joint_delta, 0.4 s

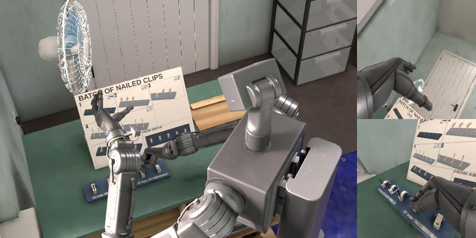R joints 17 36 -48 103 4 -37 99, 515 -79 63, 24 68 -69, 94 -34 0, 0, tips 12 31 105, 14 43 105, 6 37 61, -8 34 54, -18 33 49. L joints 40 32 -25 135 29 -46 100, 482 36 525, 28 -96 -5, -89 -24 -38, 81, tips 13 10 103, 18 -89 104, 3 -89 105, -11 -90 102, -24 -88 86. Torso joints 760. Base. Camera -256 835 1550, 38 -58 -72, -86 -51 -4

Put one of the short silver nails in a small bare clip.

R505507499473561552507500t501503500i500500500m500500500r500500500l500500500 B500500500
